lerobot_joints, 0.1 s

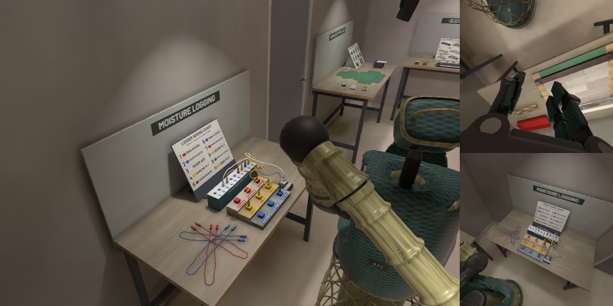R joints 142 4 60 115 -56 -63 129, 533 144 342, 18 -15 -97, 65 76 1, 52. Torso joints 732. Base. Camera 1004 15 1166, -68 -52 -52, -59 81 -5
{"j1.pos": 142.2, "j2.pos": 3.5, "j3.pos": 60.1, "j4.pos": 115.1, "j5.pos": -55.8, "j6.pos": -62.6, "j7.pos": 128.9, "grip.pos": 46, "t1.pos": 732.2, "forward.pos": 0.0, "left.pos": 0.0, "turn_left.pos": 0.0}

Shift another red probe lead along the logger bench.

{"j1.pos": 142.2, "j2.pos": 3.5, "j3.pos": 60.2, "j4.pos": 115.2, "j5.pos": -55.8, "j6.pos": -62.6, "j7.pos": 129.0, "grip.pos": 46, "t1.pos": 732.2, "forward.pos": 50.8, "left.pos": 0.0, "turn_left.pos": -0.1}
